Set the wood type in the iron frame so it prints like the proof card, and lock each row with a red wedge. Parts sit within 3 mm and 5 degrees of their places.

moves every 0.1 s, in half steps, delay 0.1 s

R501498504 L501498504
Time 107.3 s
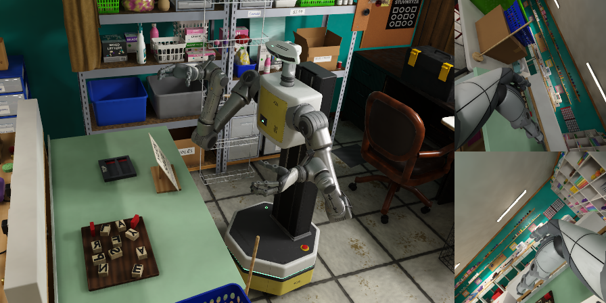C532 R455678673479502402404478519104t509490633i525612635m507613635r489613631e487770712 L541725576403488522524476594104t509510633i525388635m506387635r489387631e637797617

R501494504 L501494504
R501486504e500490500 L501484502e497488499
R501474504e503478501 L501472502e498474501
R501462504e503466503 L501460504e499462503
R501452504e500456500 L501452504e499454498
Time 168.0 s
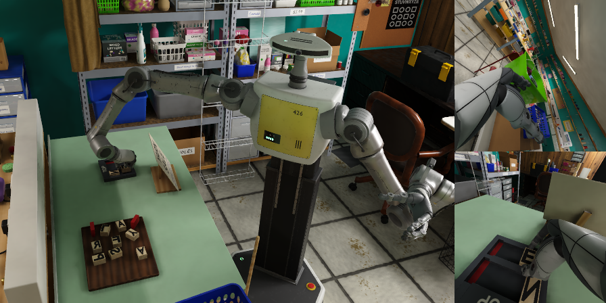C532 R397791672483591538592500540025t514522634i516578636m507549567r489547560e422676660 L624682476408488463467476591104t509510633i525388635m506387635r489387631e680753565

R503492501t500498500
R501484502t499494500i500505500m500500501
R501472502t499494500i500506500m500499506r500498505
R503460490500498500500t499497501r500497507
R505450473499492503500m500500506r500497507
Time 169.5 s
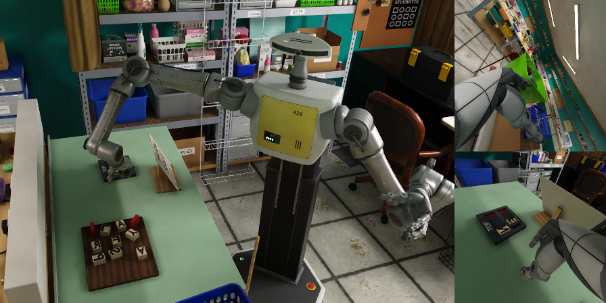C532 R398775623464593508558516580032t513517634i516585636m507547580r489543571e421665650 L624682476408488463467476591104t509510633i525388635m506387635r489387631e680754564

R504504373505462502500
R504508375510464503500
R505510376512464504500
R505514383515464505500
R505514394515466505500
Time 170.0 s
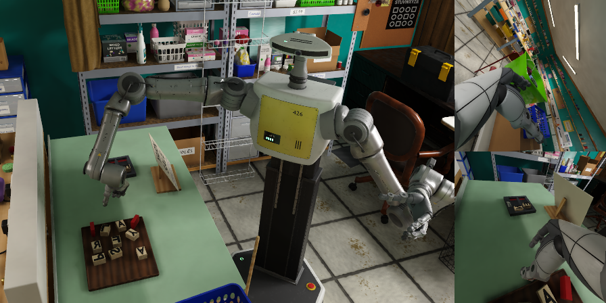C532 R398777586461592501525510596032t513517634i516585636m507547580r489543571e422674618 L624682476408488463467476591104t509510633i525388635m506387635r489387631e680754564

R505518411515468505500
R503520435510474505500
R502520459506480504500
R501516478503486501500
R499510492
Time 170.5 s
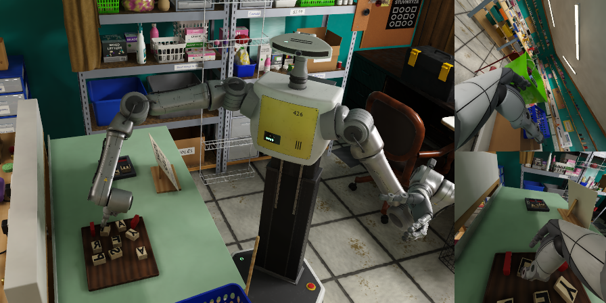C532 R399782568458591501503500600032t513517634i516585636m507547580r489543571e427680602 L624682476408488463467476591104t509510633i525388635m506387635r489387631e680754565

R500504500500496500500
hold
hold
R501498502
hold
hold
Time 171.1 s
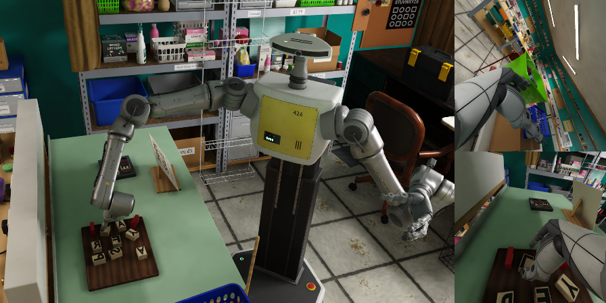C532 R399783567458591500499500600032t513517634i516585636m507547580r489543571e428681601 L624682476408488463467476591104t509510633i525388635m506387635r489387631e680754565

hold
hold
R500500504
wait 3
R501504502
R501512502
R500520500500498500500
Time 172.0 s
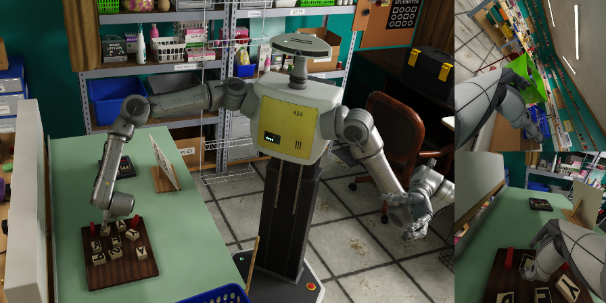C532 R399784567458591500499500600032t513517634i516585636m507547580r489543571e428681601 L624682476408488463467476591104t509510633i525388635m506387635r489387631e680754565

R500524500e509514484
R501524502e508516486
R501522502
R501516502
R501508502
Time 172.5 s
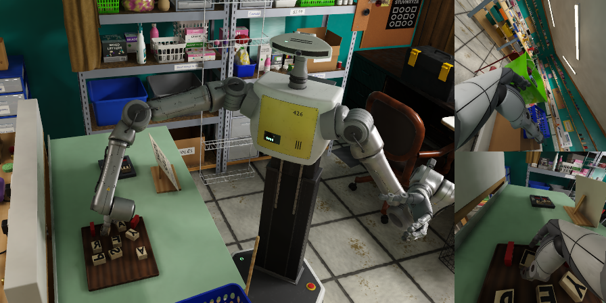C532 R399790567458591500498499600032t513517634i516585636m507547580r489543571e429686598 L624682476408488463467476591104t509510633i525388635m506387635r489387631e680754565

hold
hold
hold
Rt500503500i500496500
Rt501504500i501494500
Ri500494500
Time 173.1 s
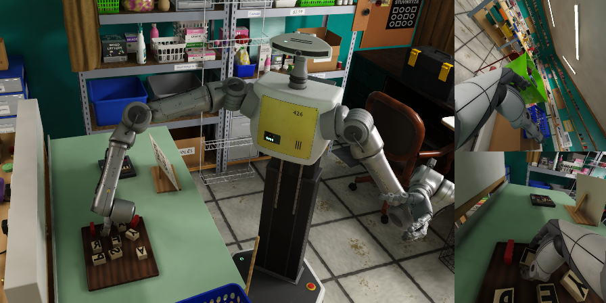C532 R399791567458591500498500600029t513519634i516581636m507547580r489543571e429686598 L624682476408488463467476591104t509510633i525388635m506387635r489387631e680754565

Rt500504500i500494500
Ri500494500
Rt500503500i500494500
Ri500496499
Rt500508499i501492498m500500497r500500498
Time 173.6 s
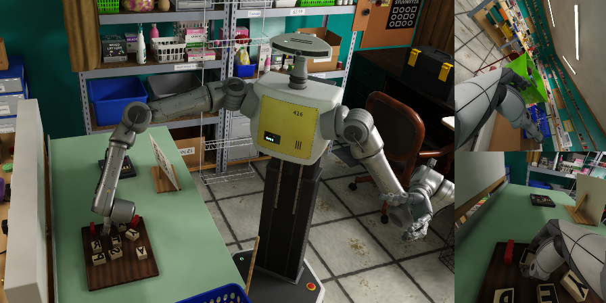C532 R399791567458591500498500600024t514521634i516576636m507547580r489543571e429686598 L624682476408488463467476591104t509510633i525388635m506387635r489387631e680754565

Rt501513498i502488497r500500497
Rt501513497m500500496r500500497
R501496502t501515497i501487497m500500497r500500497
R501492502t501514497m500500497r500500497
R501482502t501514498m500500497r500500497
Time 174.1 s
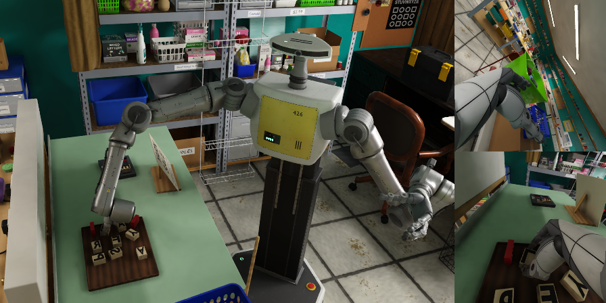C532 R399791567458591500498500600022t514522634i516575635m507547576r489544567e429686598 L624682476408488463467476591104t509510633i525388635m506387635r489387631e680754565

R501472502t501513498m500500497r500500497
R501458508t501513498m500500497r500501497
R501444515498502501500t501514497m500500497r500501497
R499440539498510501500t501514497m500500497r500501497
R497446572495520498500t501514497m500501497r500501498
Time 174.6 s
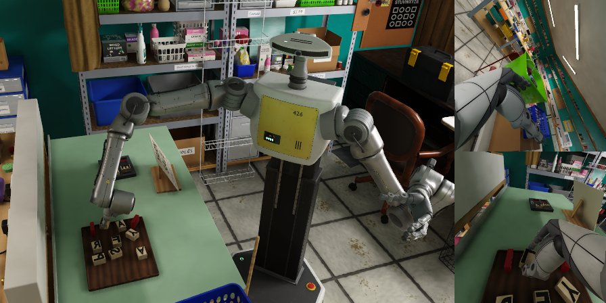C532 R399781569458591499499500600023t514522634i516575635m507547571r489544563e427680602 L624682476408488463467476591104t509510633i525388635m506387635r489387631e680754565

R495460602490528497500t501513498
R493470620488532496500t501513498m500501498r499502499
R493482629488534496500t500513498i502487497
R493488631488534496500t501514497
R494492628490534497500t500514497e497470606
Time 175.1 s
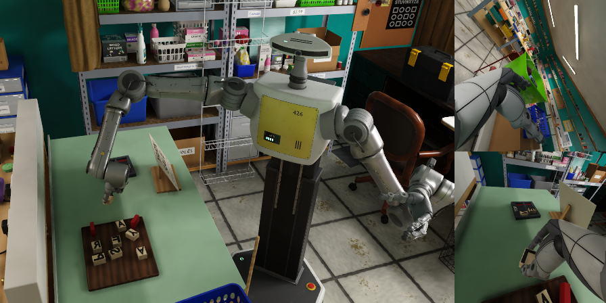C532 R397773599460592501527511596023t514522634i516575635m507548567r489547560e421667632 L624682476408488463467476591104t509510633i525388635m506387635r489387631e680754565

R496496627492534496500t501514497e503474599
R496500627495534498500t500513498e508478589
R495502630497534499500t500513498
R496502627499534498500t500514497
R494504626502536499500t501514497
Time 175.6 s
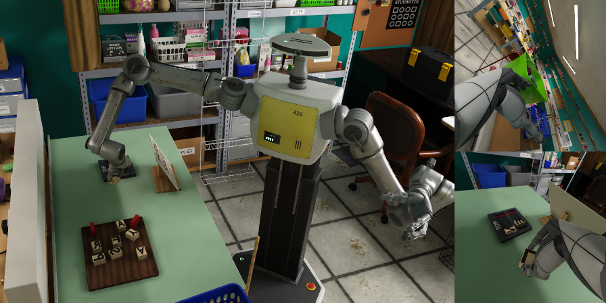C532 R396773633463592509555514582023t514522634i516575635m507548567r488547560e423662656 L624682476408488463467476591104t509510633i525388635m506387635r489387631e680754564

R495508624504538499500t500514497
R494512622507538497500t500513498
R493514620511538496500t500513498
R493518614513538495500t500514497
R494522598512536493500t500514497
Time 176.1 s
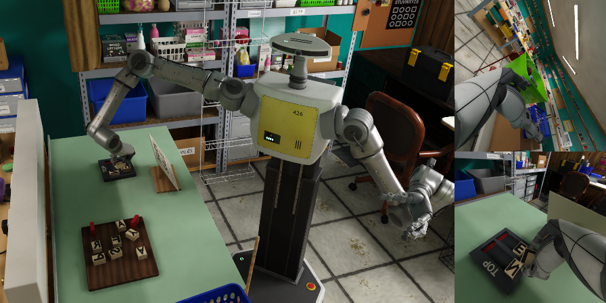C532 R395776661470592525578508563023t514522634i516575635m507548567r488547560e425662666 L624682476408488463467476591104t509510633i525388635m506387635r489387631e680754564

R497524582511534494500t500514497
R497524561509528495500t500513497
R498522539506520498500t500513497
R501518519504512499500t500514497
R503510509502506499500t500514498
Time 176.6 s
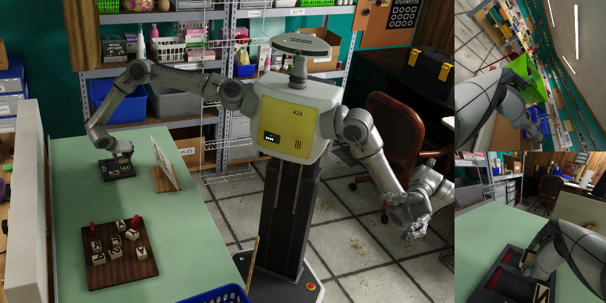C532 R394783679483591539591500541023t514522634i516575635m507548567r488547560e424670665 L624682476408488463467476591104t509510633i525388635m506387635r489387631e680754564

R503504503t500514498
Rt500514498
Rt500514497
Rt500514497
Rt500514497
Rt500513497
Rt500513497
R504496500t500514497
Rt500514497
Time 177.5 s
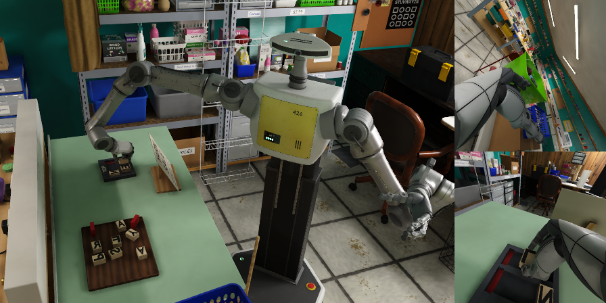C532 R394784679483591539592499540023t514522634i516575635m507548567r488547560e424671664 L624682476408488463467476591104t509510633i525388635m506387635r489387631e680754564

Rt500514498
Rt500514498
Rt500514498
Rt500514497
R503502501498502501500t500514497
R503508501t500514497
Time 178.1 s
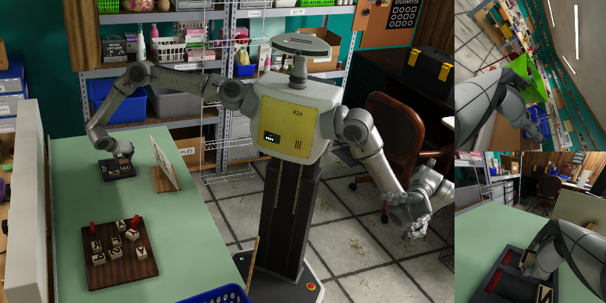C532 R394784679483591539592499540023t514522634i516575635m507548567r488547560e424671664 L624682476408488463467476591104t509510633i525388635m506387635r489387631e680754564

R504508500t500513497
R504508499t500513497
R505504496t500514497e498500488
R505502492t500514497
R507500489t500514497
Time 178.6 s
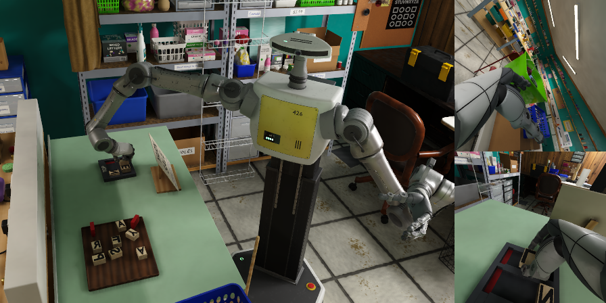C532 R394786678484591538592500539023t514522634i516575635m507548567r488547560e423672663 L624682476408488463467476591104t509510633i525388635m506387635r489387631e680754564

R507500491t500514497
R507500491t499513498
R507500489t499513498
R507500489t499513498
R507500489t499514497
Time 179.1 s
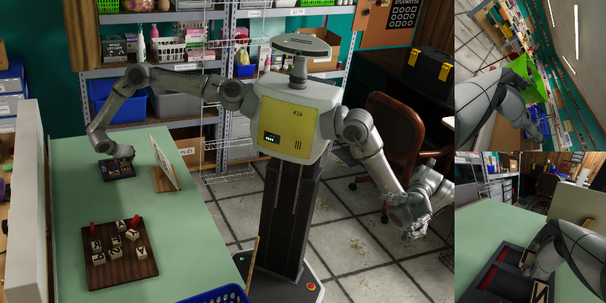C532 R396787675484591538592500539023t514522634i516575635m507548567r488547560e423672662 L624682476408488463467476591104t509510633i525388635m506387635r489387631e680754564

R507500491t499514497
R507500491t499514497
R506502493t499514497
R505506496t499514497
R502508499t499514497
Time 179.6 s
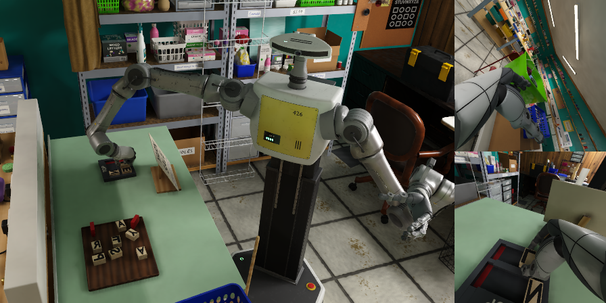C532 R397788673484591538592500539023t514522634i516575635m507548567r488547560e423673661 L624682476408488463467476591104t509510633i525388635m506387635r489387631e680754564

R503510501t499513497
R503510501t499513497
R503510501t499514497
Rt499514497
Rt499514497
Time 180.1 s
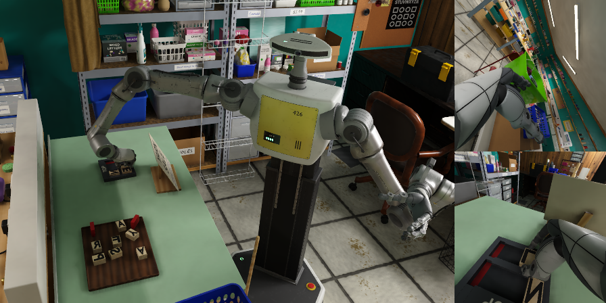C532 R397790673484591538592500539023t514522634i516575635m507548567r488547560e422675660 L624682476408488463467476591104t509510633i525388635m506387635r489387631e680754564

Rt499513498
Rt499513498
Rt499510498i501490498
Rt500503500i501497500
R500500500t500500499i500501500
Rt500499500
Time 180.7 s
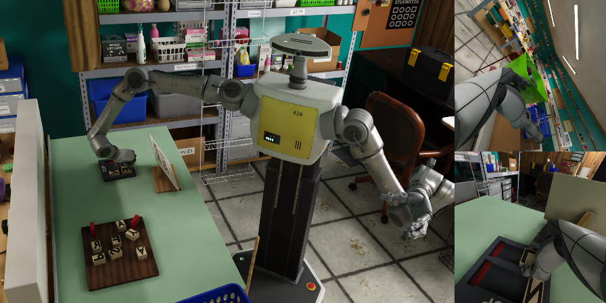C532 R397790673484591538592500539024t514522634i516577636m507548567r488547560e422675660 L624682476408488463467476591104t509510633i525388635m506387635r489387631e680754564

hold
R503494501t500498500i500500499
R503488501t499496500i500502500
R503476501t499493500i500508500m500499504r500499503
R503466497498502501500t499495500m500499506r501497506
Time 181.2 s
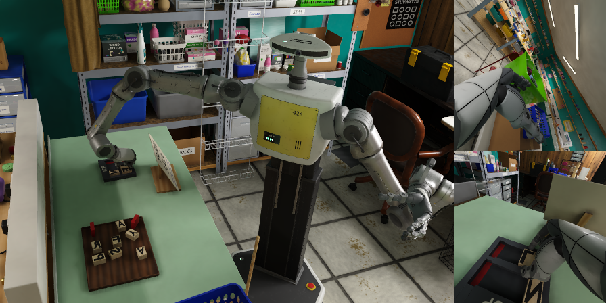C532 R397788673483591538592500539030t513518633i516580635m507548568r488547561e422673661 L624682476408488463467476591104t509510633i525388635m506387635r489387631e680754564

R503456480496508501500t500498500i500505500m499500508r501497507
R501450457493514503500t500502500i500501500m499500507r500498507
R501454427482522509500m500500506
R502464408471528515500r500500503
R503474394465532520500m500500502
